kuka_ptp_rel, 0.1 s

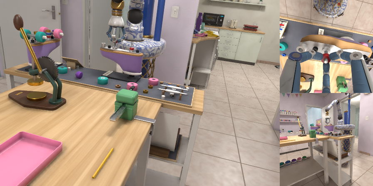R joints -30 16 -30 120 12 46 -80, 440 27 999, 2 1 -100, 30 96 1, 19, tips 0 -18 132, 15 8 132, -15 8 132. Torso joints 571. Base. Camera 1644 563 1246, -88 -26 -39, -32 94 10

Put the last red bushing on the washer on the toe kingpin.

PTP_REL {A1 0.14, A2 0.26, A3 0.14, A4 0.15, A5 0.21, A6 -0.38, A7 -0.19}
GRIP(3.8)
